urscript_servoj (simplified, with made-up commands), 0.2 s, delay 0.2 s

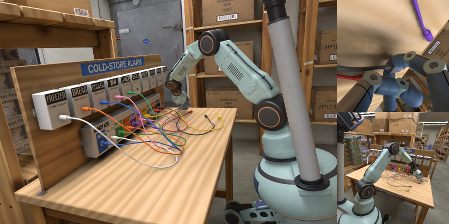R joints 28 25 90 -42 45 94, 465 -401 26, -3 -62 -79, -3 -79 62, 19, tips 0 28 102, 12 0 142, -12 1 142. Torso joints 81. Base. Camera 43 893 371, 37 -89 -26, -93 -36 -8
servoj([0.4899, 0.4418, 1.5624, -0.7340, 0.7815, 1.6386])
rq_move(220)
set_thumb([0.000, 0.028, 0.102])
set_index([0.012, 0.000, 0.142])
set_middle([-0.012, 0.001, 0.142])
set_torso([0.081])
set_base([0.000, 0.000, 0.0000])

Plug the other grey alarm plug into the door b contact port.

servoj([0.4769, 0.2326, 1.7242, -0.5901, 0.7200, 1.5081])
rq_move(219)
set_thumb([0.000, 0.028, 0.101])
set_index([-0.012, -0.004, 0.126])
set_middle([0.012, -0.004, 0.126])
set_base([0.000, 0.000, -0.0002])
